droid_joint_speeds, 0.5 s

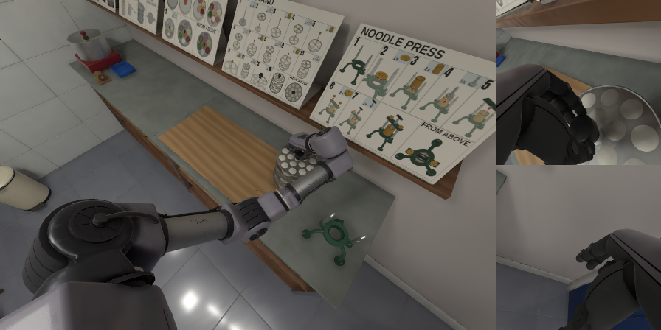R joints 21 3 116 -7 -100 0, 523 -318 283, 0 -13 -99, 99 -11 1, 96, tips 15 -12 123, 26 105 124, 5 106 125, -16 106 122, -40 102 103. L joints 42 -6 65 -41 -98 73, 622 321 241, 0 0 -100, -20 -98 0, 29, tips 15 -25 124, 23 -70 125, 5 -68 125, -11 -40 65, -27 -38 59. Torso joints 550. Base. Head 56 57. Camera 199 58 850, 30 46 -84, 83 -55 0

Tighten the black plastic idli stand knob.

[0.00, 0.00, 0.00, 0.00, 0.00, 0.00, 0.00, 0.000, 0.000, 0.000, 0.000, 0.000, 0.000, 0.000, 0.000, 0.000, 0.000, 0.000, 0.000, 0.000, 0.000, 0.000, -0.28, 0.11, 0.58, 0.49, 0.36, -1.16, 0.86, -0.001, 0.002, 0.000, 0.000, 0.000, 0.000, 0.000, 0.000, 0.000, 0.000, -0.001, -0.009, 0.000, 0.000, -0.005, 0.000, 0.000, 0.000, 0.000, 0.00, 0.00]
